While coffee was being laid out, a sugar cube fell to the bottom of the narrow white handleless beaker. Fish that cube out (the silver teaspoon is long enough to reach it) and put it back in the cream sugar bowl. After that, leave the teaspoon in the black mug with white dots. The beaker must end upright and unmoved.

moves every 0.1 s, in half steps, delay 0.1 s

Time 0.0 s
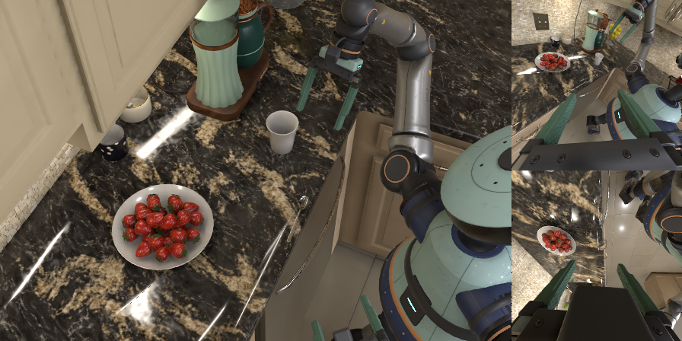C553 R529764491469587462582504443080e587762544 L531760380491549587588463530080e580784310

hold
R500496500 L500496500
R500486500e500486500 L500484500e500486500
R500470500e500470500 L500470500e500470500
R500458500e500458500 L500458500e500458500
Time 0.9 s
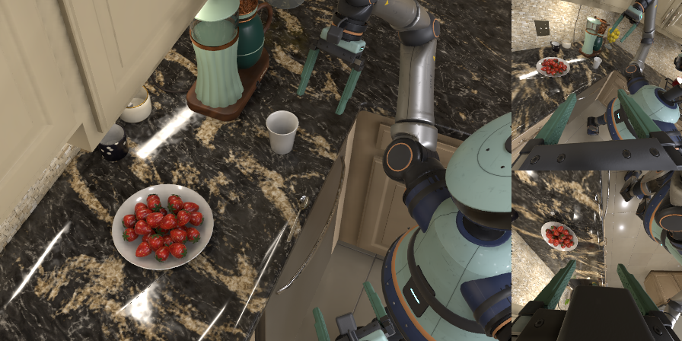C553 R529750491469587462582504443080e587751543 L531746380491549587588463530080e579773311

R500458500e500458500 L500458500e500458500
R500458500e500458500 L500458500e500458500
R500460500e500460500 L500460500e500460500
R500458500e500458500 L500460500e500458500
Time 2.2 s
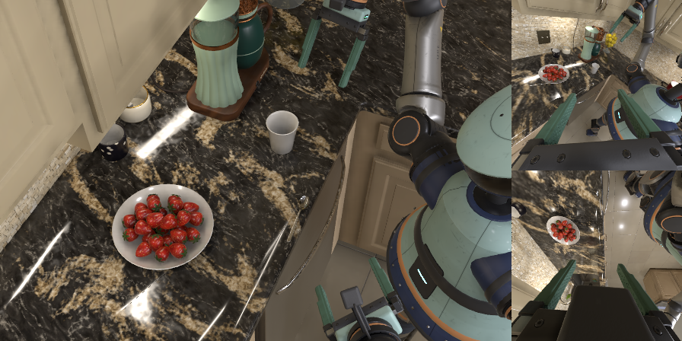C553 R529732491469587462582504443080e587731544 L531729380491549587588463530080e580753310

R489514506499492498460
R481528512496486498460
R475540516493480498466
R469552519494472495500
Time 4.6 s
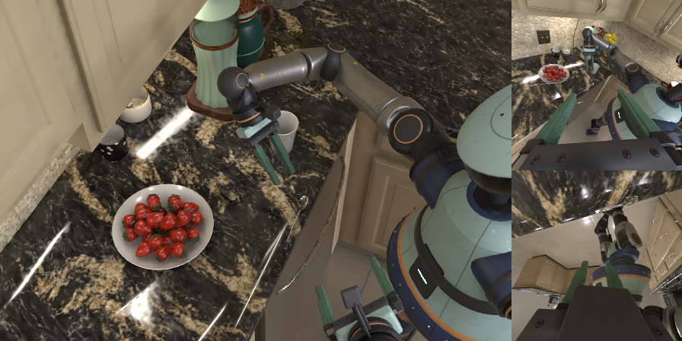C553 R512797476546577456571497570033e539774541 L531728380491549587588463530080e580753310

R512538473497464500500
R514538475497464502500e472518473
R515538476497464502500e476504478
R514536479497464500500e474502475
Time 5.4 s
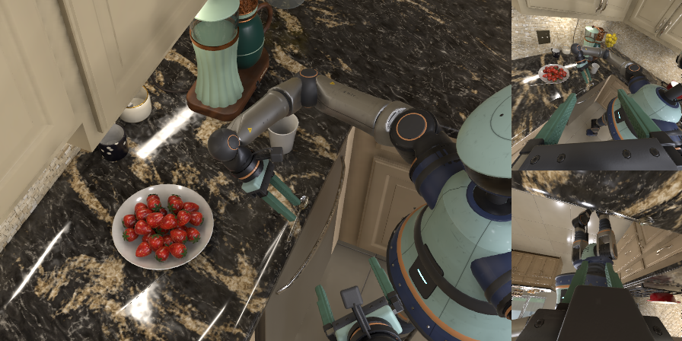C553 R518813465563576484523501597033e526781528 L531728380491549587588463530080e580753310

R516530491499464498500e477498472
R514528495499464498500e478500471
R513526498500464497500e480504470
R513526498500464497500e480498470
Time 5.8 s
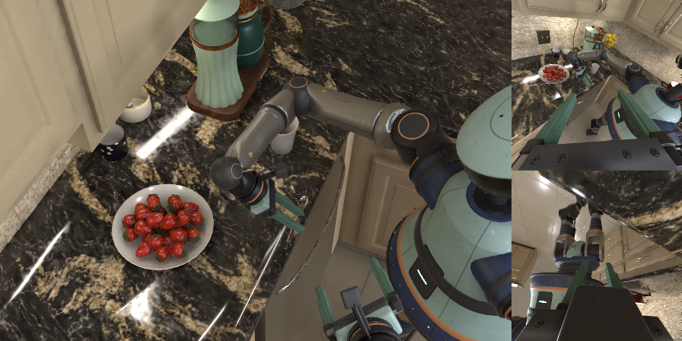C553 R521820463566575501496502600033e521781522 L531728380491549587588463530080e580753310

R510526500502464499500e481494472
R510524503502464499500e481488472
R509524506502466496500e481484472
R506522508502464496500e481482472
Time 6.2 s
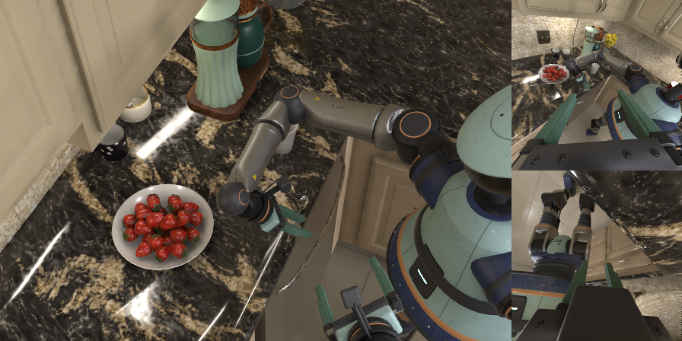C553 R524826464564573523466501594033e515779514 L531728380491549587588463530080e580753310

R503520510504464495500e483486470
R502516513505466496500e483484468
R499514516506466495500e484480469
R496514518506464495500e485478471
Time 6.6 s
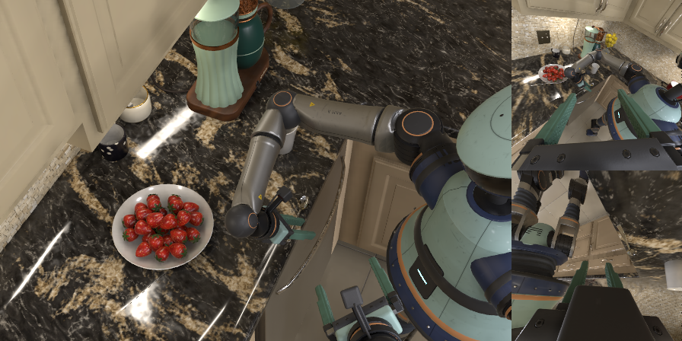C553 R524830466559570539445500583033e512776509 L531728380491549587588463530080e580753310

R493512520508464494500e486478468
R490510523508466494500e486474465
R486506525510466493500e489474468
R482502526511466492500e489472466
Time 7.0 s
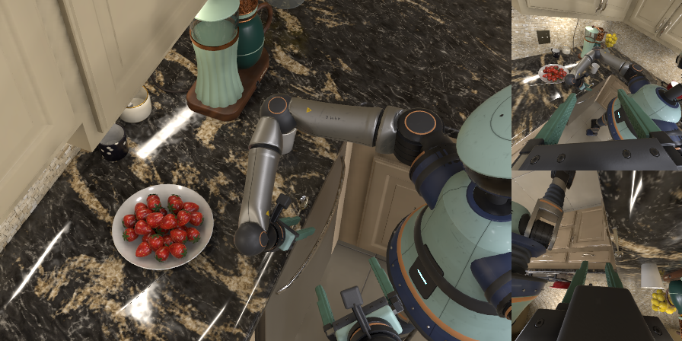C553 R523832470550565558425499566033e509771501 L531728380491549587588463530080e580753310

R481502527511468492500e490472467
R479500526511472494500e494478472
R481498522509478496500e496484478
R486498515506484495500e498490487
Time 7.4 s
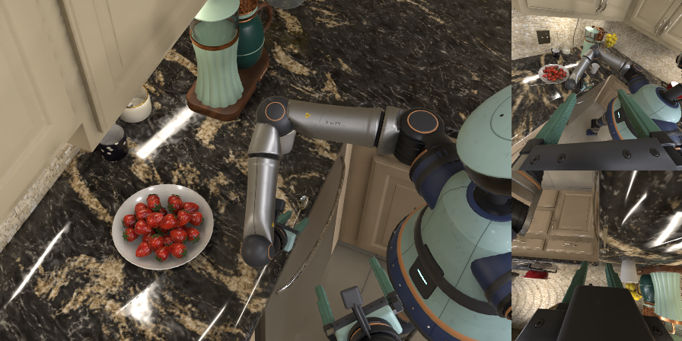C553 R518832477536556575410500544033e507765493 L531728380491549587588463530080e580753310

R492500509505490496500e498496491
R497500502e499496496
R500500500500498500500
hold
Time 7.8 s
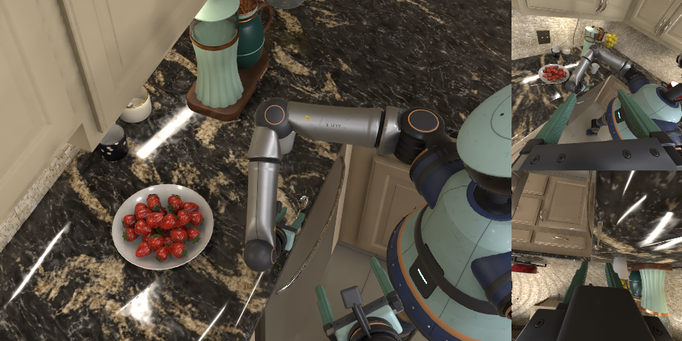C553 R517832478533553578408500539033e507764492 L531728380491549587588463530080e580753310

hold
R500512500500500500486
R500528500500498500500
R500544497
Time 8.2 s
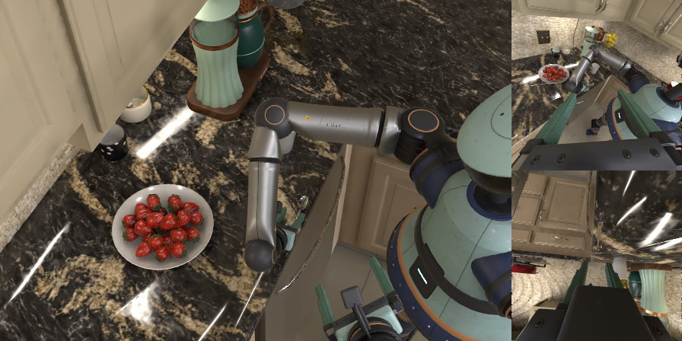C553 R517833478532553578408500538031e507765492 L531728380491549587588463530080e580753310

R499554496500496500500
R500552497
R502546499
R500532500
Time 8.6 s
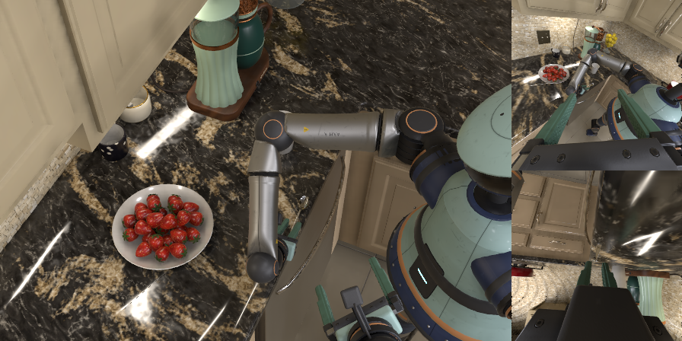C553 R517844478531553579407500536019e506771488 L531728380491549587588463530080e580753310

R500520500
R499510498
hold
hold
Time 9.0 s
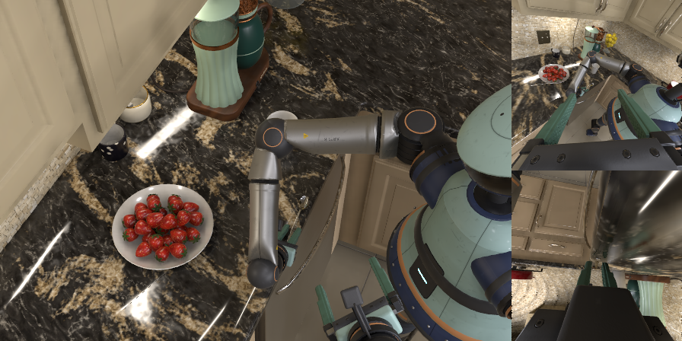C553 R517849477531553579407500536019e506775487 L531728380491549587588463530080e580753310

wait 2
R500502500
hold
R500504500
R500504500
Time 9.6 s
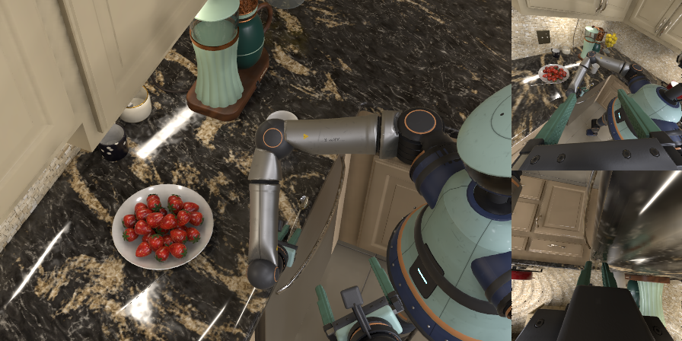C553 R517849477531553579407500536019e506775486 L531728380491549587588463530080e580753310

R500500500
hold
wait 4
R500500500500500500481
hold
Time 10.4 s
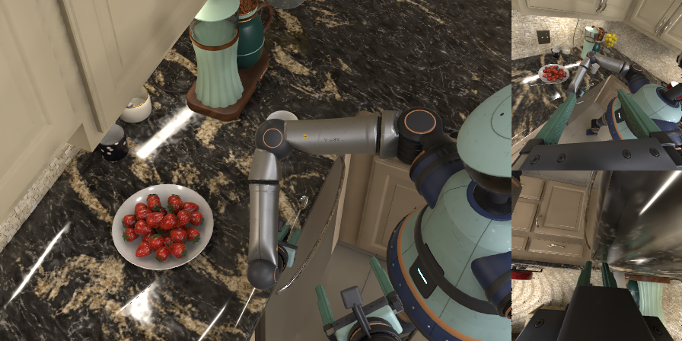C553 R517849477530553579407500536019e506775486 L531728380491549587588463530080e580753310

hold
hold
hold
hold
R500492500
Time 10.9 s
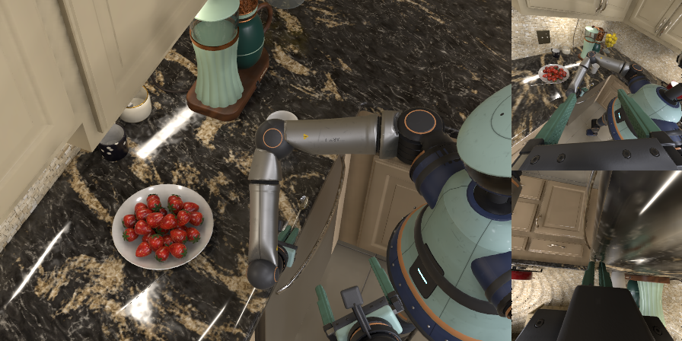C553 R517849477530553579407500536007e506775486 L531728380491549587588463530080e580753310

R500482500
R500468500
R500456500500502503500
R498452501498508504500
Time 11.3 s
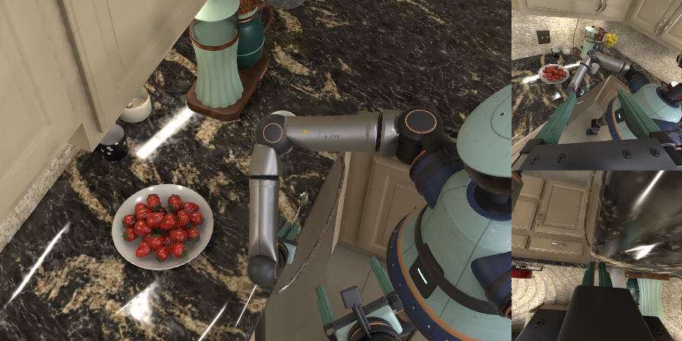C553 R517844477530553579407500536007e506773488 L531728380491549587588463530080e580753310

R497452502499512506500
R494462505497518510500
R491474504494524512500
R488484507494530515500
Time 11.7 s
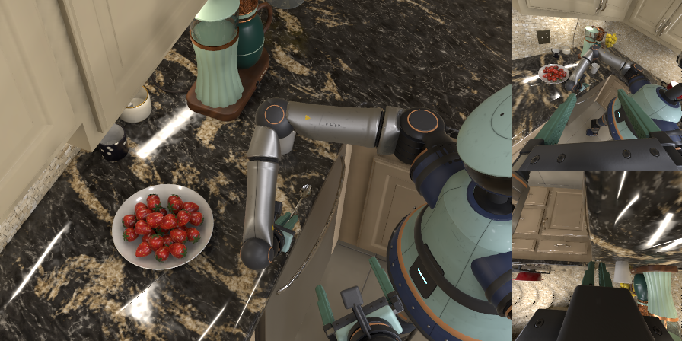C553 R515834478536558573413495548007e507765496 L531728380491549587588463530080e580753310

R486488508495532516500
R485490506495532516500
R486490508495532516500
R484488512496532515500
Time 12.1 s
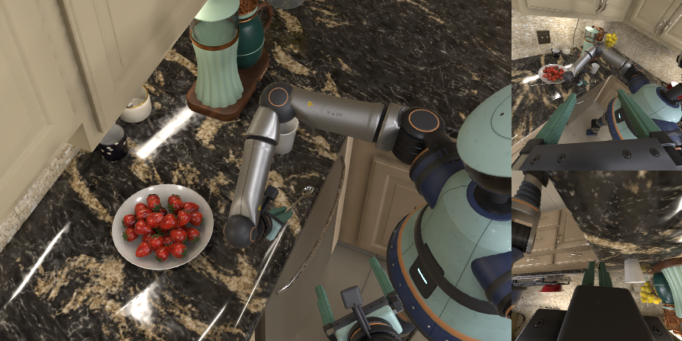C553 R512832480545566560428487568007e510763504 L531728380491549587588463530080e580753310

R484488512495534514500
R484488512495532514500e515484534
R484486515496532515500
R483486518498532514500
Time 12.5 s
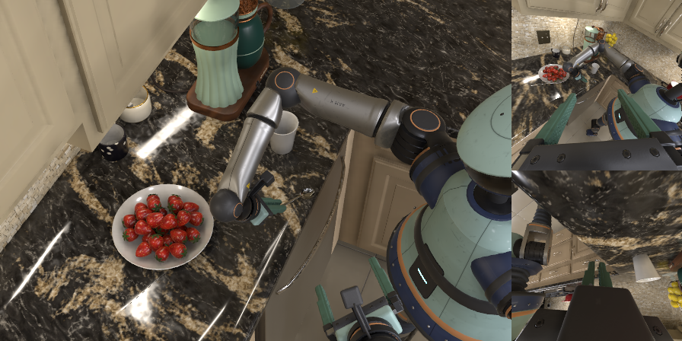C553 R509829483550573546449483584007e514760512 L531728380491549587588463530080e580753310

R483486518498534514500
R483486518497534512500
R483486520498534511500
R485486524498534511500
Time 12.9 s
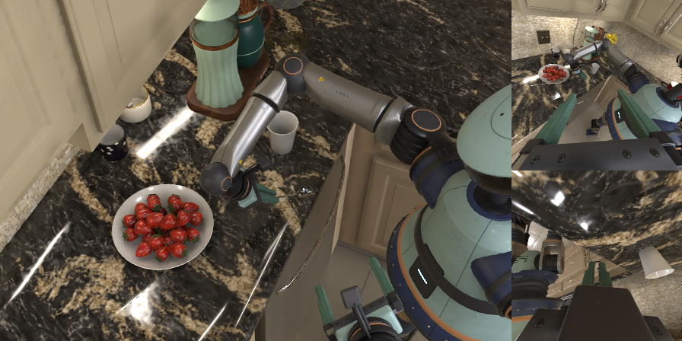C553 R506827487553579533471481594007e517759519 L531728380491549587588463530080e580753310

R485486524498534511500
R485486526498534511500
R485486526500534510500
R488488527500534510500
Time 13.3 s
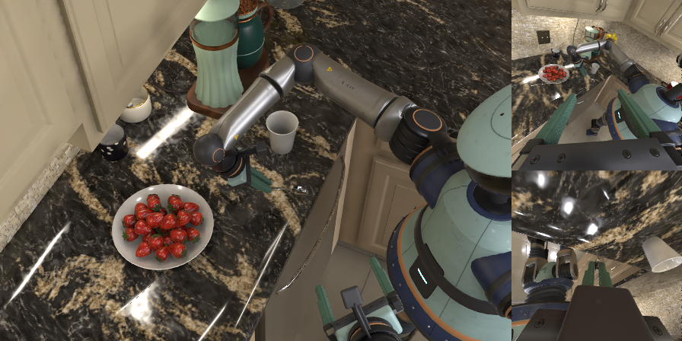C553 R503824492552584518498481598007e523759527 L531728380491549587588463530080e580753310

R487486530500534510500
R487486532500534510500
R488486534499536508500
R491486534500536507500
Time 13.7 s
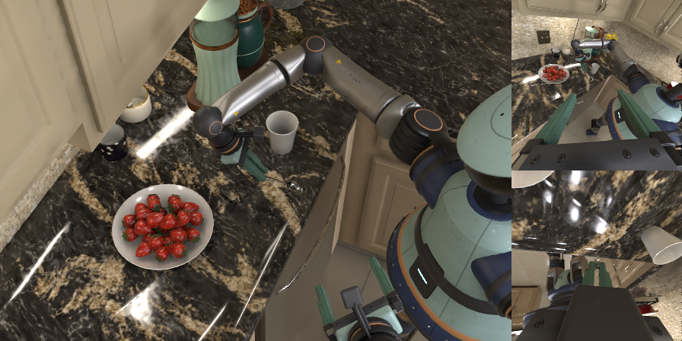C553 R500821499548587504525482595007e530759534 L531728380491549587588463530080e580753310

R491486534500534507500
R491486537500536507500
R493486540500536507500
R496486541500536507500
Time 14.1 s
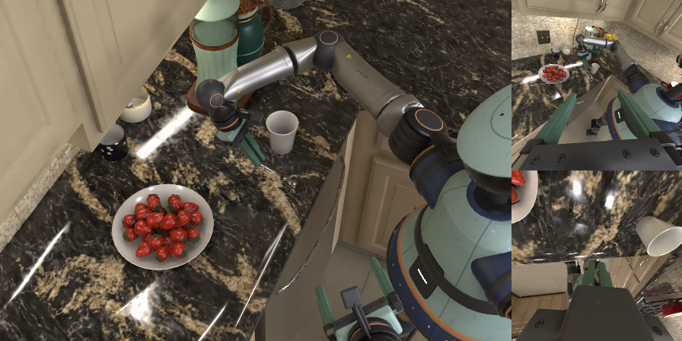C553 R498818507543590491551484585007e537761540 L531728380491549587588463530080e580753310

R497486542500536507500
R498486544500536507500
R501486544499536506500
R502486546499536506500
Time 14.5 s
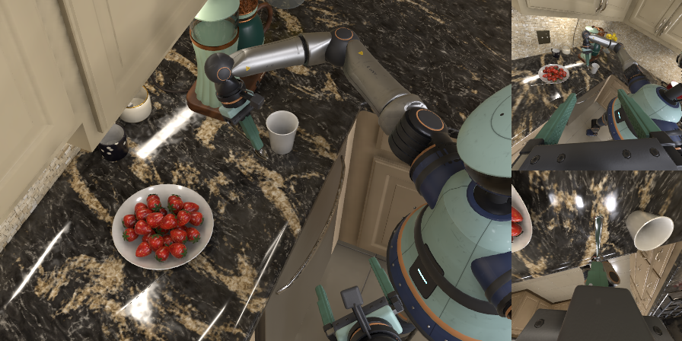C553 R498815516534592480573488567000e545764545 L531728380491549587588463530080e580753310

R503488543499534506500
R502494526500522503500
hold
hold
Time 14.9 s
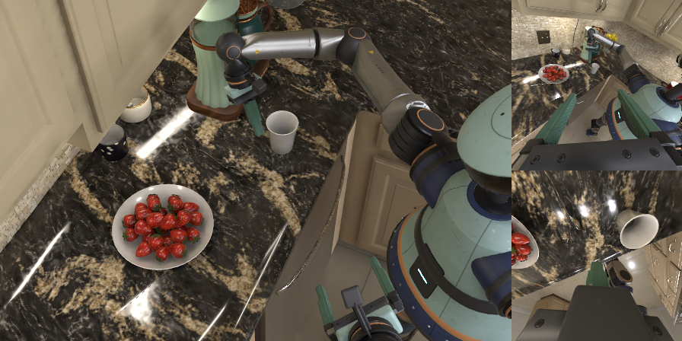C553 R498813523526593474585491551000e552767548 L531728380491549587588463530080e580753310

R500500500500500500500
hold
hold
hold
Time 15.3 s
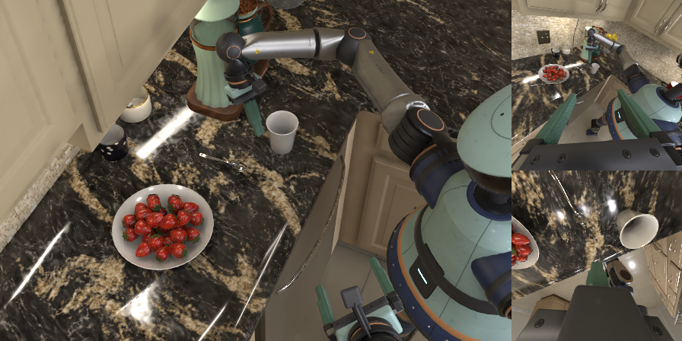C553 R498813523526593474585491551000e553767548 L531728380491549587588463530080e580753310

R493506500501494502533
R486514505500488503500
R474528509501482504500
R467538513500474507500
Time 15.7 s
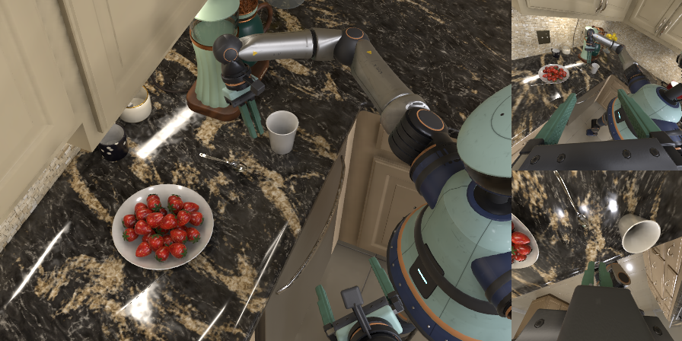C553 R496815524526593475582492556013e551766548 L531728380491549587588463530080e580753310

R460544513499468508500
R456546515500466510500
R455548517500464510500
R455548517502464509500
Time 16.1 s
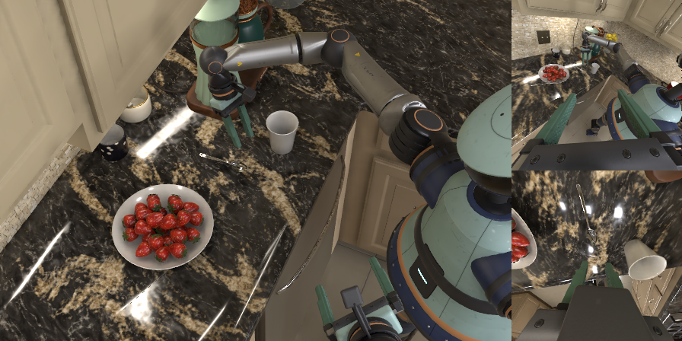C553 R487824527526595481566496575033e544764544 L531728380491549587588463530080e580753310

R458544514502466509500
R462540513500470510500
R470530510500478507500
R480520507501486504500
